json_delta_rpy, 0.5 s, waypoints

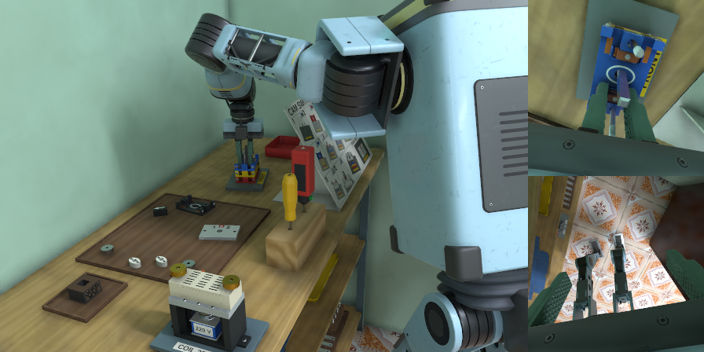R 330 -157 301, 0 0 -100, 0 -100 0, 110. L 542 386 78, -1 0 -100, -30 -95 0, 19. Base. Camera -723 545 572, 91 -15 -39, -18 -98 -4

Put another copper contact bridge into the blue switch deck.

{"right": {"position": {"x": 0.4, "y": 0.1, "z": 0.0}}, "left": {"rotation": {"roll": 0.0, "pitch": 0.1, "yaw": 0.0}, "grip": 0.31}}
